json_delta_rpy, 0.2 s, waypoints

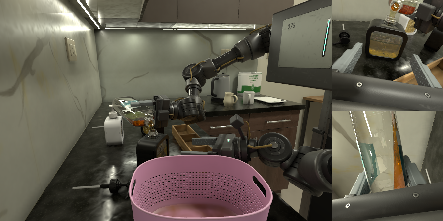R 693 -49 167, 97 23 5, 9 -16 -98, 54. L 526 93 90, 85 -51 -14, -52 -86 0, 90. Camera 651 585 331, -11 -96 -25, -99 12 -3

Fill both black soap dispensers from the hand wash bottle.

{"right": {"position": {"x": 1.2, "y": -2.1, "z": -11.4}, "rotation": {"roll": 5.9, "pitch": 3.7, "yaw": 0.2}, "grip": 0.40}, "left": {"position": {"x": -0.1, "y": -0.4, "z": 0.1}}}
